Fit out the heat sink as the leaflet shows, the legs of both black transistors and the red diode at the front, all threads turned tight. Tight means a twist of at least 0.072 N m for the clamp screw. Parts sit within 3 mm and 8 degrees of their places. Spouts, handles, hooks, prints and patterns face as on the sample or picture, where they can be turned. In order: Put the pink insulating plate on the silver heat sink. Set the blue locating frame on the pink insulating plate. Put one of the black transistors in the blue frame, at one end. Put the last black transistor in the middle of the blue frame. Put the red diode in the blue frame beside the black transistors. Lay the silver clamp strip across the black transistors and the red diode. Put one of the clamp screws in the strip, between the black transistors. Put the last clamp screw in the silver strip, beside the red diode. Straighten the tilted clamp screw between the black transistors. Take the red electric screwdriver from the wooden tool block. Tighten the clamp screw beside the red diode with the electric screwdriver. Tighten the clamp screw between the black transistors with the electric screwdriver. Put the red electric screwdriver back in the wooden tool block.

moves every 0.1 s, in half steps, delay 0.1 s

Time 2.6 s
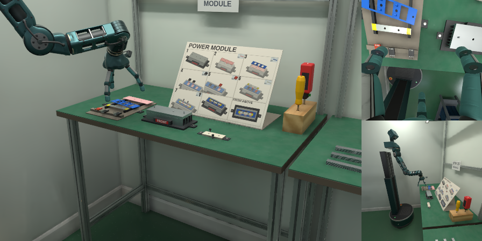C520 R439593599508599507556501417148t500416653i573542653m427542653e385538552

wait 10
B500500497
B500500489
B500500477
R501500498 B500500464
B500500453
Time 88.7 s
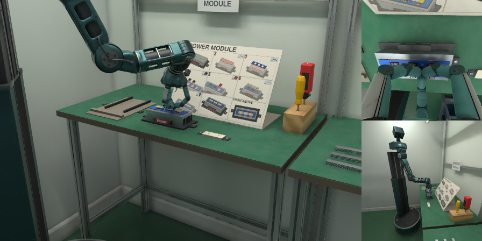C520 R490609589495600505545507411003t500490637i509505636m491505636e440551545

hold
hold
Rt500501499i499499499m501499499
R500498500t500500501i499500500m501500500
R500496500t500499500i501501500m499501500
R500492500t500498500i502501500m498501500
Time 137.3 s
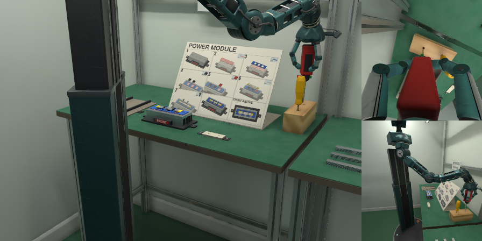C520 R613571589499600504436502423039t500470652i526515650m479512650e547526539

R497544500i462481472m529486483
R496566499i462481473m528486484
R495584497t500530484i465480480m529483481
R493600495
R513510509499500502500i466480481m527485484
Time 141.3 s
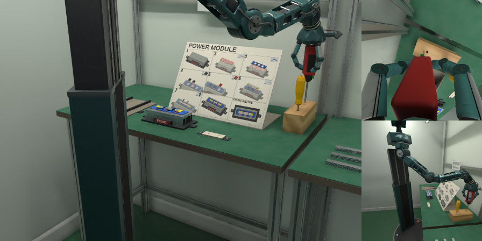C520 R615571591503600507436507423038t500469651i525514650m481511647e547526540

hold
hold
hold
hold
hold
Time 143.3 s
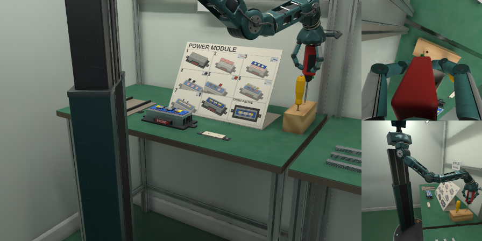C520 R615571591503600507436507423037t500469651i525514650m481511647e547526540

R498502499
R498498499m528482479
R498494499m528482479
R500488500m528482479
R502484501m528482479
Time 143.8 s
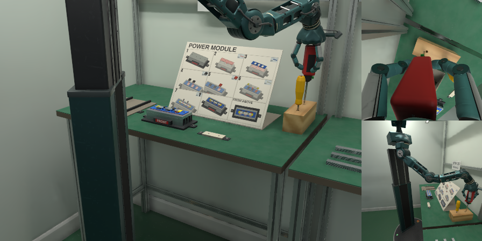C520 R615571591502600506436506423038t500469651i525514650m482511647e547526540

R502482501m528482478
Rm528482478
Rm528482478
Rm528482478
R500496500m528482478
Rm528482478
Rm528482478
Rm528482478
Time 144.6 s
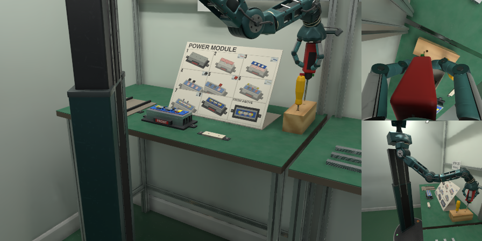C520 R615569591502600506436506423037t500469652i525514650m482511647e548525540

Rm528482478
Rm528482478
R496498495501500498500m528482478
R492498490501502496500m528482478
R489500485501502496500m528482478
R489500485501502496500m528482478
R492504487501502496500m528482478
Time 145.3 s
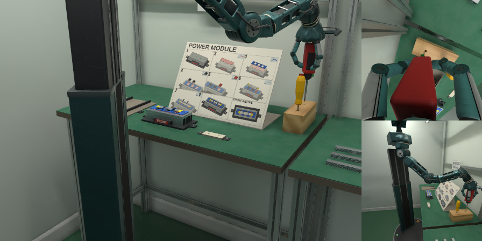C520 R614569589505600507436508424037t500469652i525514650m482511647e546528539

R496506495m528482478
R498506499m528482478
Rm528482478
Ri466480479m528482478
Rm528482478
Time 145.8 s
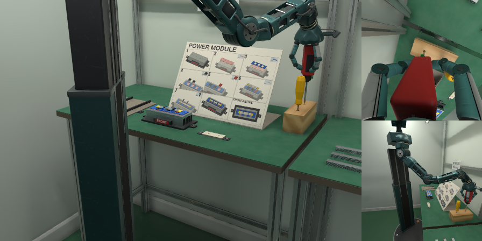C520 R613571588506600507435509425037t500469652i525514650m482511647e544531537

Rm528481478
Rm528481477
Rm528481477
Rm528481477
Rm528481477
R500502500m528481477
R500508500m528481477
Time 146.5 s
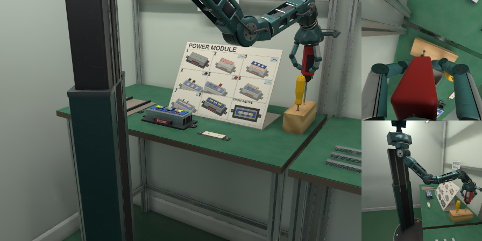C520 R613571588506600507435509425037t500469652i525514650m482511647e544531537

R498516499m528481477
R498524499m528481477
R498536499i466480478m528481477
R498548499498500499500i466480478m528481477
R498550499i466480478m528481477
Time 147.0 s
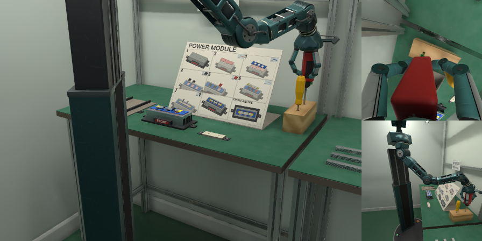C520 R613576588506600507435509424037t500469652i525514650m482511647e543532537

R500542500i466480478m528481477
R500530500i466480478m528481477
R500518500i466480478m528481477
R498510499i466480478m528481477
Ri466480478m528481477
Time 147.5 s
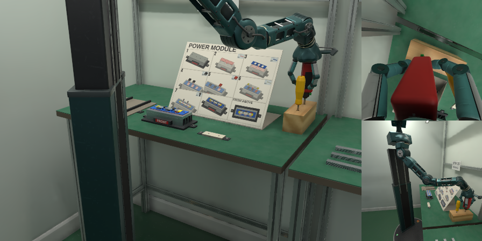C520 R613587588507600506435509424037t500469652i525514650m482511647e542533536

Ri466480478m528481477
Ri466480478m528481477
Ri466480478m528481477
Ri466479478m528481477
Ri466479478m528481477
Ri466479478m528481477
Ri466479478m528481477
Ri466479478m528481477
Ri466479478m528481477
Ri466479478m528481477
Rt500523491i473484485m522485484
Rt500508498i490494497m508494496
Rt500499500i500500501m500500501
Rt500499500i501500500m499500500
Rt500499499i501501499m499501499
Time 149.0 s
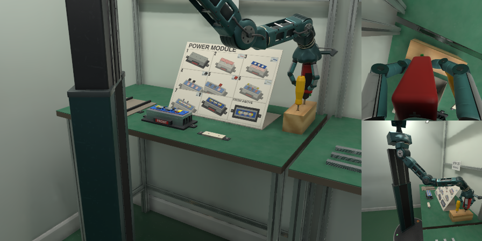C520 R613587588507600506435509424041t500466652i527515652m480511648e542533536

Rt500499499i501501499m499501499
Rt500495500i505503500m493504501
Rt500489500i510506500m487508503
Rt500492501i509505501m486508504
Rm489506503
hold
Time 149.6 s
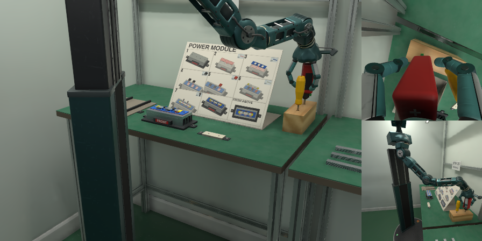C520 R613587588507600506435509424058t500459652i533519651m472516649e542533536

Rm497502501
Rm498501501
R500490500
R500478500
R500454500
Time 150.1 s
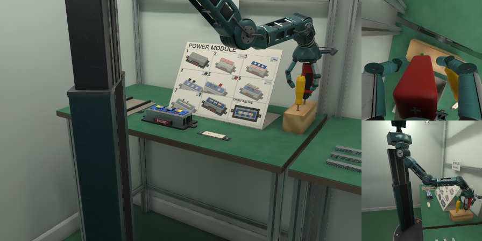C520 R613586588507600506435509424070t500456652i537521652m463522652e542533536

R498434499
R501414498
R501402498
R500394500
R497396498500500500500
